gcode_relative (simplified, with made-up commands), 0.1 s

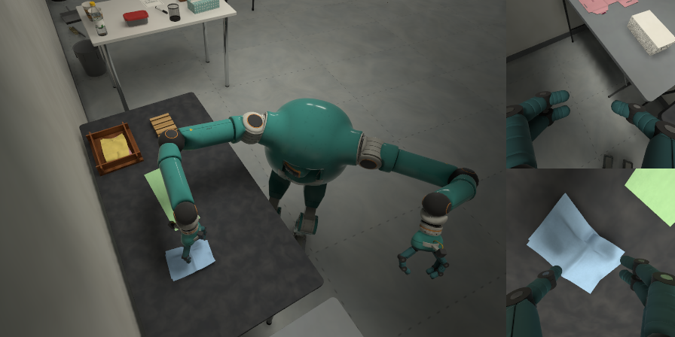R 563 -313 60, 1 2 -100, -100 6 -1, 85, tips 0 -51 146, 12 50 146, -12 51 147. L 498 422 189, 57 12 -82, 20 -98 0, 56, tips 0 37 134, 12 -36 136, -12 -36 136. Base. Camera 987 -22 1136, -61 -13 -78, -27 96 4

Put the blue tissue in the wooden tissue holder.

T1 G91 G1 X3.5 Y-1.0 Z2.0 A0.4 B0.3 C-7.2 S85.1
